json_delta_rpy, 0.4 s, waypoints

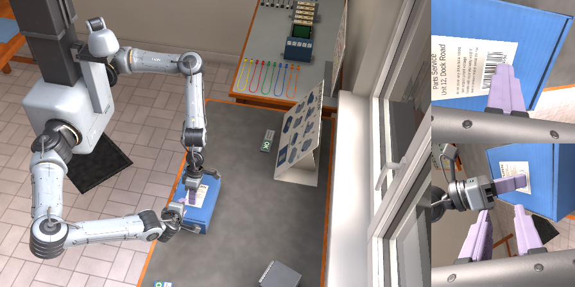R 457 -197 970, 1 82 -57, -1 -57 -82, 30. L 458 -82 841, 0 -38 -93, -2 -93 38, 0. Base. Camera 776 -1042 2310, -15 65 -74, 97 23 0

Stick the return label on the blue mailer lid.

{"right": {"position": {"x": 0.3, "y": 0.3, "z": -0.7}, "rotation": {"roll": 0.0, "pitch": 0.1, "yaw": 0.1}}, "left": {"position": {"x": -0.2, "y": 8.9, "z": 31.4}, "grip": 0.43}, "base": {"forward": 0.1, "left": 0.0, "turn_left": 0.0}}
